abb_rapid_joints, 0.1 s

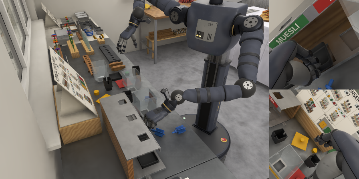R joints 1 112 -1 135 73 -50 58, 428 -329 305, 0 0 -100, 100 0 0, 96, tips 15 -12 123, 21 106 124, 4 106 125, -13 107 122, -28 104 102. L joints 48 23 -67 77 20 -39 43, 664 54 54, 25 -10 -96, -90 35 -27, 0, tips 15 -40 124, 24 -53 125, 6 -54 125, -10 -42 56, -22 -42 52. Torso joints 736. Base. Camera 1221 592 819, -55 -62 -56, -72 69 -5
T_ROB_R: MoveAbsJ [0.6,112.2,-1.3,135.0,73.5,-49.7,58.2], vmax, fine, tool0;
T_ROB_R: g_MoveTo 96.0;
T_ROB_R: Set_thumb [14.9,-12.0,123.1];
T_ROB_R: Set_index [21.1,105.6,124.2];
T_ROB_R: Set_middle [3.9,106.3,125.3];
T_ROB_R: Set_ring [-12.6,106.7,121.6];
T_ROB_R: Set_little [-28.2,104.3,102.2];
T_ROB_L: MoveAbsJ [47.9,23.5,-66.6,76.9,19.6,-39.5,42.8], vmax, fine, tool0;
T_ROB_L: g_MoveTo 0.0;
T_ROB_L: Set_thumb [14.5,-40.1,123.8];
T_ROB_L: Set_index [23.6,-53.5,125.4];
T_ROB_L: Set_middle [5.8,-54.0,125.2];
T_ROB_L: Set_ring [-10.3,-42.0,56.3];
T_ROB_L: Set_little [-21.8,-41.5,51.6];
Set_torso [735.6];
Set_base [0.0,0.0,0.0];

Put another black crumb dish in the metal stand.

T_ROB_R: MoveAbsJ [0.8,112.2,-1.4,135.1,73.5,-49.8,58.2], vmax, fine, tool0;
T_ROB_L: MoveAbsJ [47.8,22.6,-66.6,75.3,18.9,-38.6,42.7], vmax, fine, tool0;
T_ROB_L: Set_thumb [15.8,-51.1,119.9];
T_ROB_L: Set_index [22.3,-47.5,123.2];
T_ROB_L: Set_middle [5.5,-48.5,122.7];
T_ROB_L: Set_ring [-10.2,-43.6,55.6];
T_ROB_L: Set_little [-21.1,-40.7,52.1];
